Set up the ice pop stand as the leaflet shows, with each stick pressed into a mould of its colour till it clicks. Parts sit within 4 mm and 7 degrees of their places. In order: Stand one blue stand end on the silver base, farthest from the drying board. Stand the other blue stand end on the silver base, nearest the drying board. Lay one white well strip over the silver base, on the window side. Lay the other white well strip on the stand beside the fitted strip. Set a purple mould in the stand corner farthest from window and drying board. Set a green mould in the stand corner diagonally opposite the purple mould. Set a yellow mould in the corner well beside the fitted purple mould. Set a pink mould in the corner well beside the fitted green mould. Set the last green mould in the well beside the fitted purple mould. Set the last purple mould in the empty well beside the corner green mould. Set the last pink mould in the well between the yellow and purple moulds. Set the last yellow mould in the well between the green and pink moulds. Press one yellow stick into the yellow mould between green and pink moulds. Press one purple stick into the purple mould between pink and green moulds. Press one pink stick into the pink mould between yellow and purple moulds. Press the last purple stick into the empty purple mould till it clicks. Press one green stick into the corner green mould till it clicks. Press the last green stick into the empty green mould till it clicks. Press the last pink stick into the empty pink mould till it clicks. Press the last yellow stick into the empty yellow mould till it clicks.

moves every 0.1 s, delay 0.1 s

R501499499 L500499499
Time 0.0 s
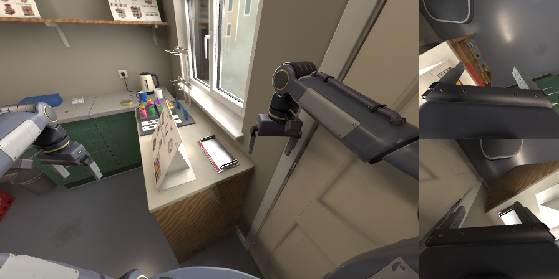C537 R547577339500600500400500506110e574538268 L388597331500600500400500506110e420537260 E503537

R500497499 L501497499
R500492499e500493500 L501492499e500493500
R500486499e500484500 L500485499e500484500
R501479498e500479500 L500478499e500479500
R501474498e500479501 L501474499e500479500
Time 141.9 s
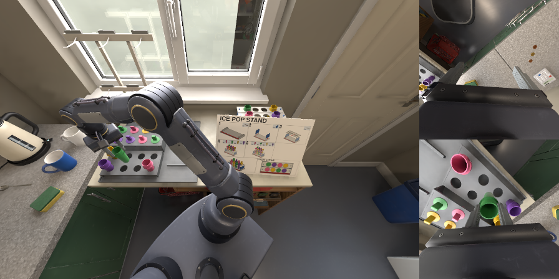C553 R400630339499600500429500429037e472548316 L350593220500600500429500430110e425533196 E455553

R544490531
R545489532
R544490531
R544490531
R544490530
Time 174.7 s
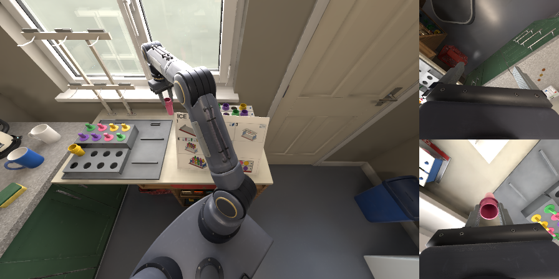C553 R448613403500600500429500430037e489551337 L350593220500600500429500430110e425533196 E455553

R550499516
R550499515
R549499514
R551499514
R550499514
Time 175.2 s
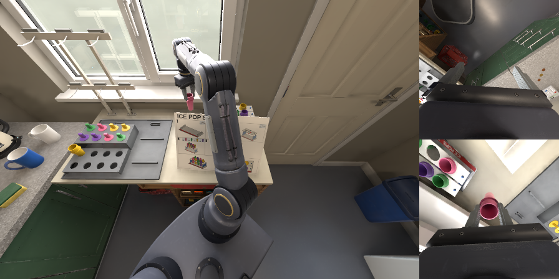C553 R475613412500600500429500430037e502548339 L350593220500600500429500430110e425533196 E455553

R550499514
R551499514
R549500514
R549499514
R551499514
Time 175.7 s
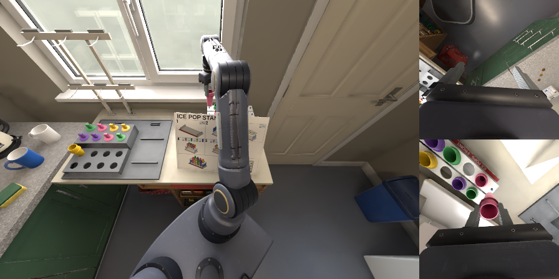C553 R505613421500600499429500430037e514550343 L350593220500600500429500430110e425533196 E455553

R551499514
R549500514
R550501514
R546505513501500500500
R541511511
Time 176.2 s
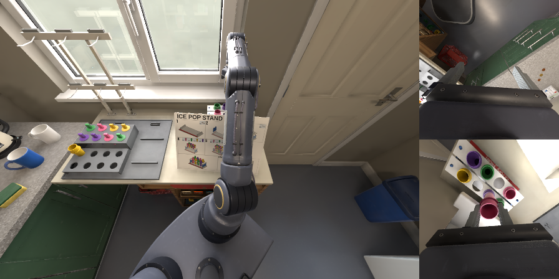C553 R529613428500600500429500430037e522556349 L350593220500600500429500430110e425533196 E455553

R525515506
R510516502
R502510499
hold
hold
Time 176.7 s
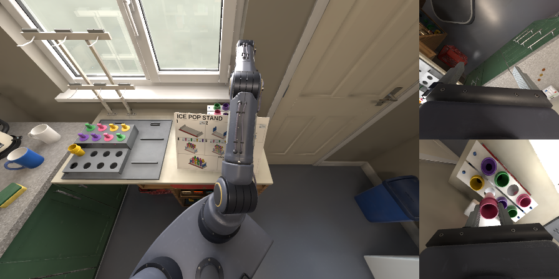C553 R539620431500600500429500430037e526561353 L350593220500600500429500430110e424533196 E455553

R501499499
R500501499
R500509499
R500517498e495502502
R500523498e495503502
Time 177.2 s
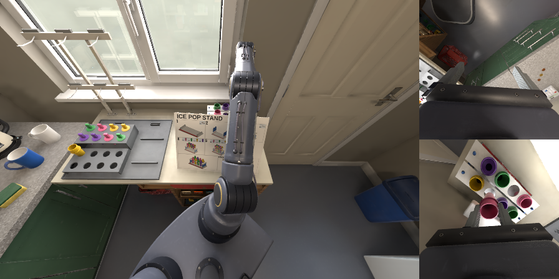C553 R539624431500600500429500430037e525561353 L350593220500600500429500430110e424533196 E455553

R499526499e498503503
R500528499
R500528499
R500525499500500500500
R500522499
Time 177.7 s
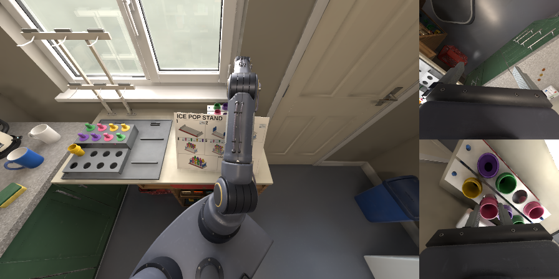C553 R538640431500600500429500430037e525564355 L350593220500600500429500430110e424533196 E455553

R501517499
R501511499
R500505498
hold
hold
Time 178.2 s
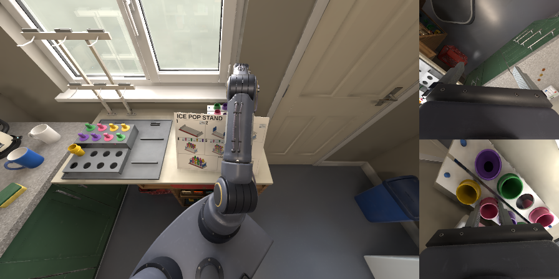C553 R538645431501600500429501430037e525565356 L350593220500600500429500430110e424533196 E455553

hold
R500499499500500500500
hold
hold
R501499499
R501499499500500500515
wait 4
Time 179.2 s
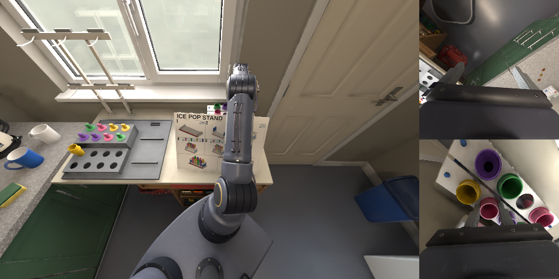C553 R538645431501600500429500430052e525565356 L350593220500600500429500430110e424533196 E455553

hold
R500496499
R500487499
R496477497
R486468494
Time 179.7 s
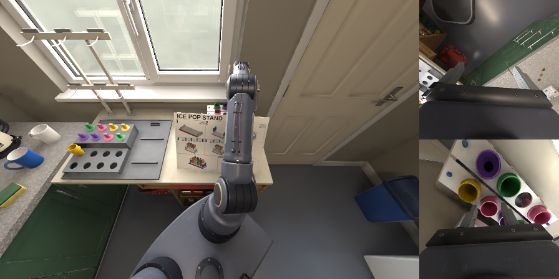C553 R538641430501600500429500430052e525565356 L350593220500600500429500430110e424533196 E455553

R474468491
R461482487
R452495484
R450499484
R449499483
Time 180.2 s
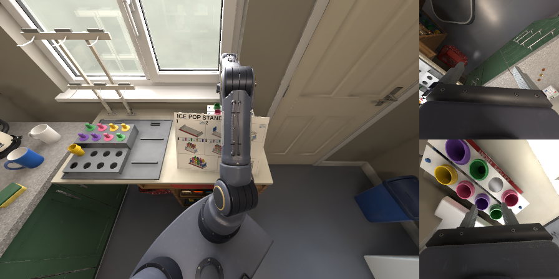C553 R519632425501600500429501430052e519556349 L350593220500600500429500430110e425533196 E455553

R450499483
R449499484
R450499485
R449500484
R449499483
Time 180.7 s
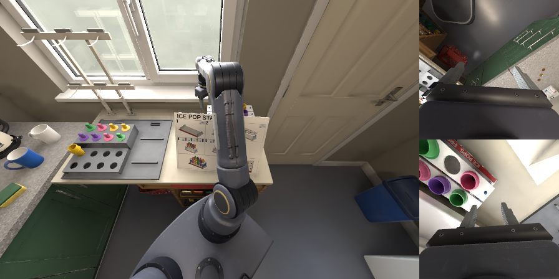C553 R488632416501600500429501430052e507550343 L350593220500600500429500430110e425533196 E455553

R450499483
R450499484
R449500484500500501500
R451499484
R451499483
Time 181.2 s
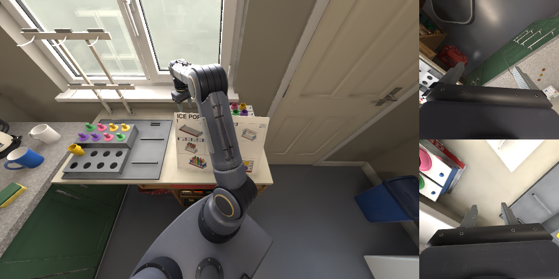C553 R460632407501600500429501430052e495551340 L350593220500600500429500430110e425533196 E455553

R450500481
R452500480
R453500478e472508492
R454501475
R455501472
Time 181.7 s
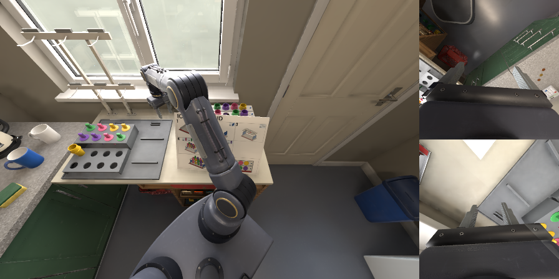C553 R433632396501600500429501430052e481555336 L350593220500600500429500430110e425533196 E455553

R456501470
R458502468
R460502466
R462502465
R463502463
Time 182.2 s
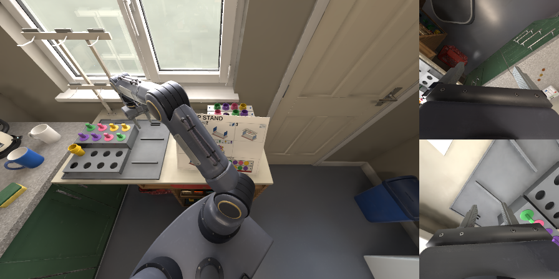C553 R411633380501600500429501430052e471558331 L350593220500600500429500430110e425533196 E455553

R464503462
R465503463
R465503464
R468502467
R478501476
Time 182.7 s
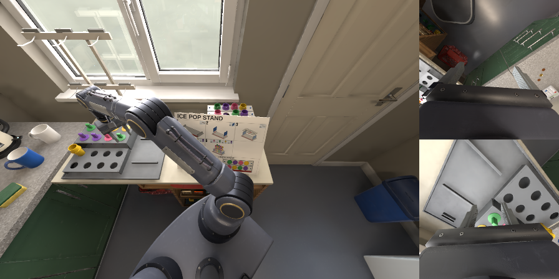C553 R391635360501600500429501430052e459564322 L350593220500600500429500430110e425533196 E455553

R486501484
R495500494
hold
R502499500
hold
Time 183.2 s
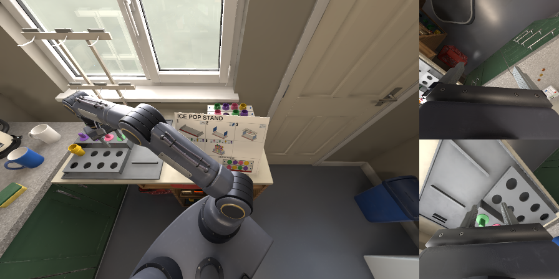C553 R385636354500600500429500430052e455568319 L350593220500600500429500430110e425533196 E455553

B501501500
B507507500
B516516500
B525525500
B533532501
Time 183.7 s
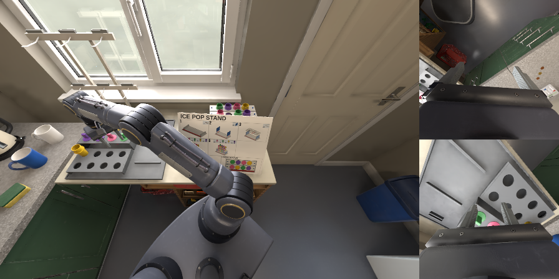C553 R384635354500600500429500430052e455568319 L350593221500600500429500430110e426533196 E455553

B538537501
B542541501
B544543500
B543543500
B540540501
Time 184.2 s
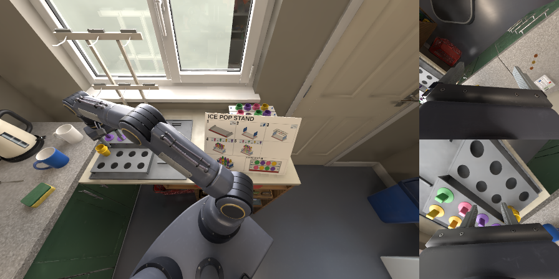C553 R385636354500600500429500430052e458568319 L350593221500600500429500430110e429533196 E455553

B536535501
B528528500
B520520500
B511510500
hold
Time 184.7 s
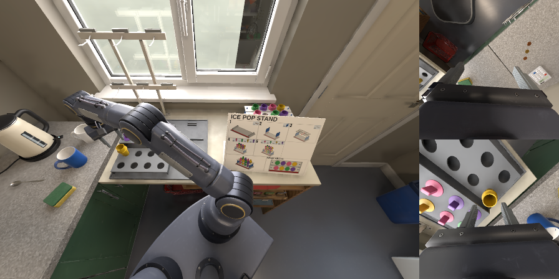C553 R386636354500600500429501430052e457567319 L351593220501600500429500430110e428533196 E455553

hold
hold
hold
hold
hold
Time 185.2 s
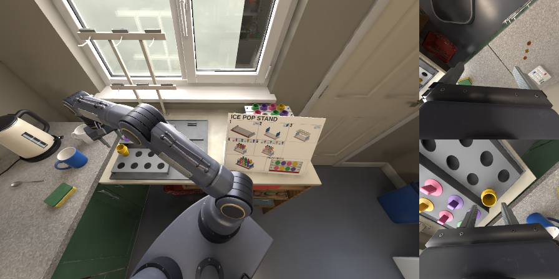C553 R385636354500600500429500430052e455568319 L350593220500600500429500430110e425533196 E455553

hold
R503508499 L502499500
R504517498
R504523498
R502524499
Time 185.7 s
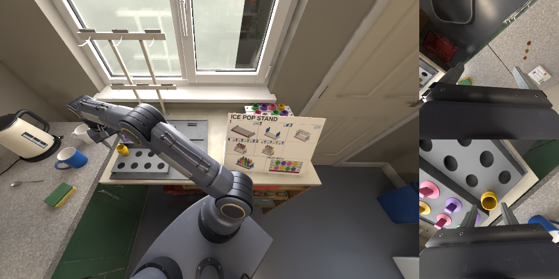C553 R386641354500600500429500430052e455567319 L350593220500600500429500430110e425533196 E455553

R502521500
R502514500
R502506500
R502502500
hold
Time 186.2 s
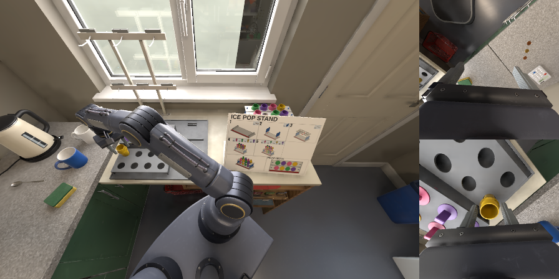C553 R386649354500600500429500430052e454570319 L350593220500600500429500430110e425533196 E455553

R501499500500501501460
R501499500500501501460
R502499500500500500460
hold
R501499500500500500460
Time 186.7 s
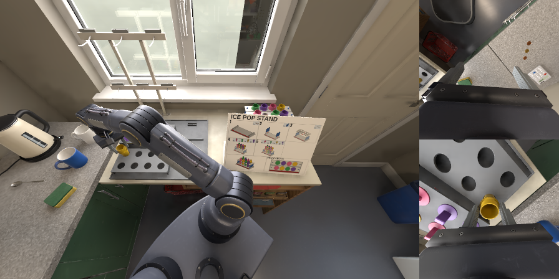C553 R386649354500600500428500430039e454569320 L350593220500600500429500430110e425533196 E455553

R501499500500500500490
R502499500500500500490
R502499500500500500490
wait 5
R502490500
R502478500
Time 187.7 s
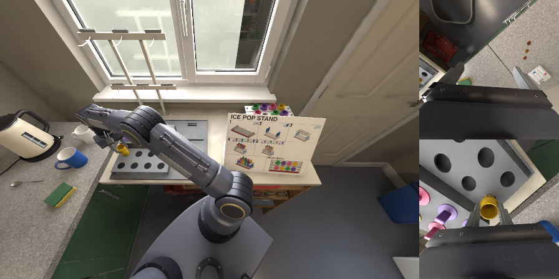C553 R386649354500600500428500430037e454570320 L350593220500600500429500430110e425533196 E455553

R501463500
R502453500
R508449501
R515453504
R529462509
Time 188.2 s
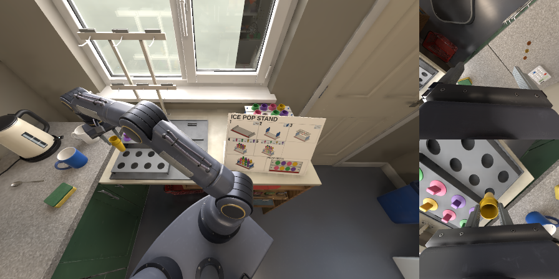C553 R387629354500600500428500430037e457564319 L350593220500600500429500430110e425533196 E455553

R541476512
R548487514
R551494515
R551498515
R550498515
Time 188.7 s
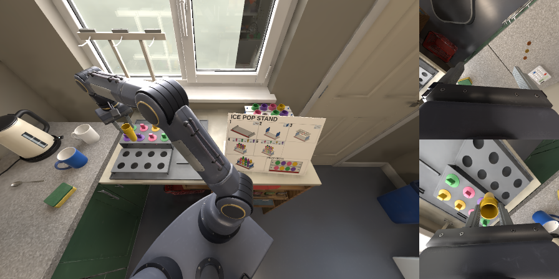C553 R411617361500600500428500430037e479545320 L350593220500600500429500430110e425533196 E455553

R551498515
R551498515
R550498515
R551497515
R551497515
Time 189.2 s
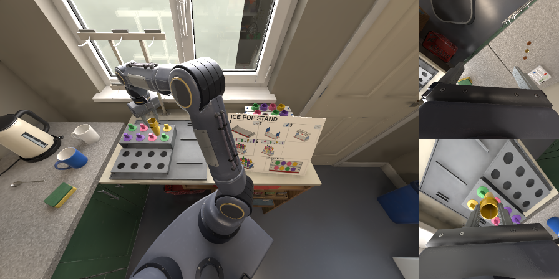C553 R435617369500600500428500430037e494538320 L350593220500600500429500430110e425533196 E455553

R551498515
R551498515
R551498515
R551498515
R550498515
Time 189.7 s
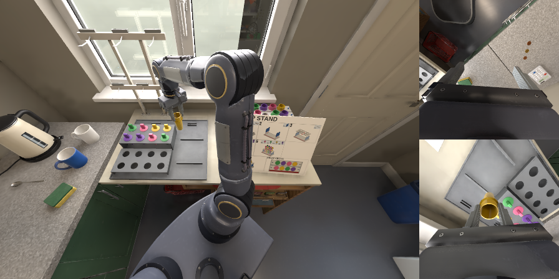C553 R463616377500600500429500430037e512535320 L350593220500600500429500430110e425533196 E455553

R550498515500500500500
R549498514
R550498514
R551498515
R550498515
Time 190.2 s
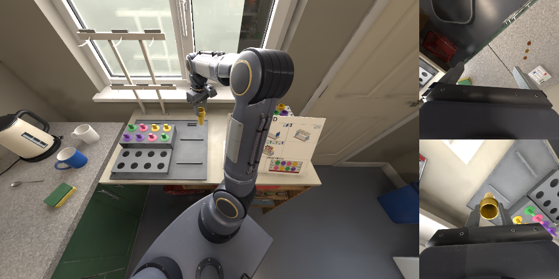C553 R493615386499600500429500430037e525534318 L350593221500600500429500430110e424533196 E455553

R550498515
R550498514
R549498514
R550498515
R550498515e497505512
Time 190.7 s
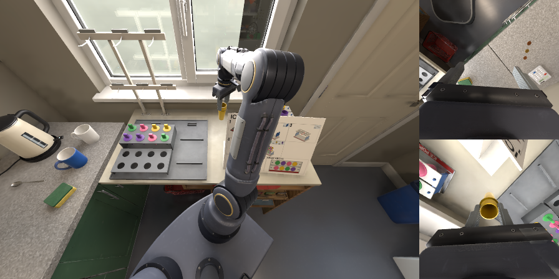C553 R521614395500600500429499430037e528535320 L350593221500600500429500430110e424533196 E455553

R550498514
R550498514
R551498514
R550498514
R550498514
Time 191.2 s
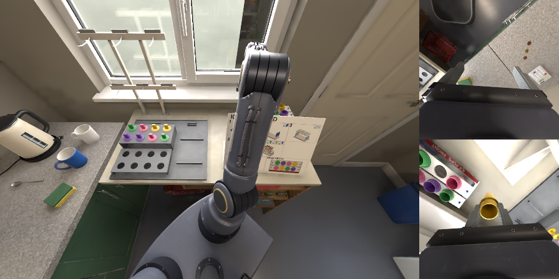C553 R545614402499600500429499430037e527539328 L350593221500600500429500430110e424533196 E455553

R550498514
R551498515
R550499515
R548504514
R542510511
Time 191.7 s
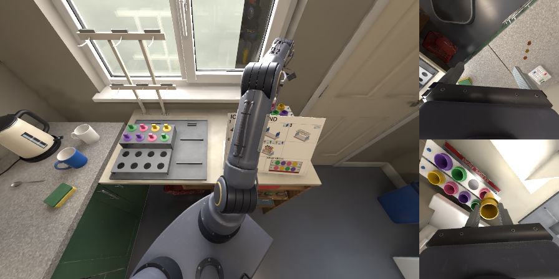C553 R573613411500600500429499430037e534551343 L350593221500600500429500430110e424533196 E455553

R526515506
R510516502
R502510500
hold
hold
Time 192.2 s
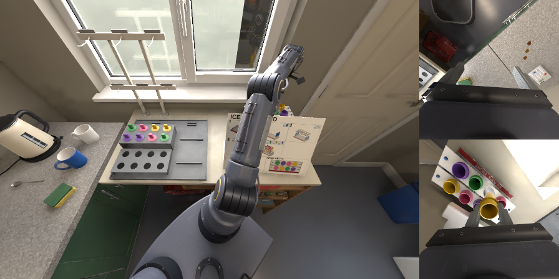C553 R585620414500600500428500430037e541561350 L350593221500600500429500430110e424533196 E455553

hold
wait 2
R499498497
hold
R499499498
hold
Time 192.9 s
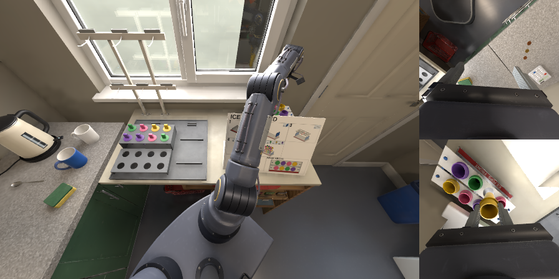C553 R584620414500600500428500430037e541560349 L350593221500600500429500430110e424533196 E455553

hold
R501508498
R502518498
R501524499
R501527499
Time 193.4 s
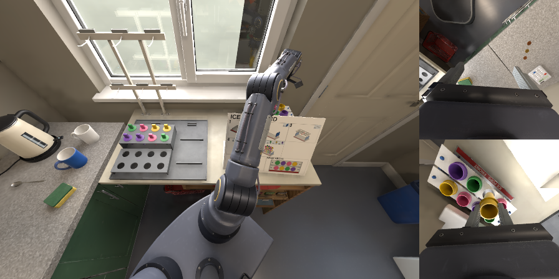C553 R585625414500600500428500430037e541561350 L350593221500600500429500430110e424533196 E455553

R500528499
R500528499
R500526499
R501522499e497507506
R501516498
